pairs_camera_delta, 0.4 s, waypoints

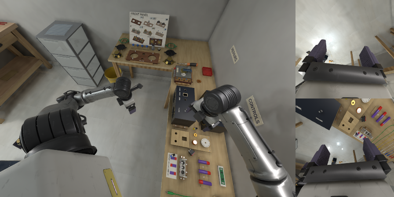R 228 89 481, 0 51 86, 54 72 -43, 94. L -115 37 641, 0 51 86, 54 72 -43, 94. Base. Camera 770, 0 -51 -86

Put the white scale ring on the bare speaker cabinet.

R: position x=+0 y=+0 z=+0 | L: position x=+0 y=+51 z=+85
